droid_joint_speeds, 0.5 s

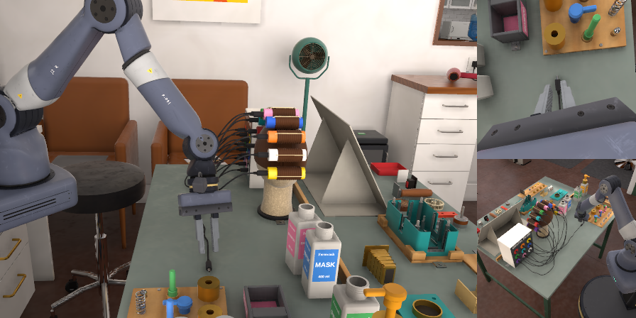R joints 65 54 87 -39 34 93, 209 -494 51, -23 -32 -92, -81 59 0, 19. Torso joints 524. Base. Camera -439 -1042 545, 76 56 -32, 60 -80 4

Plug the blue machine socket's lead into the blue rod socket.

[-0.03, 0.20, -0.16, 0.00, 0.14, 0.37, 0.83, 0.000, 0.000, 0.000, 0.000]
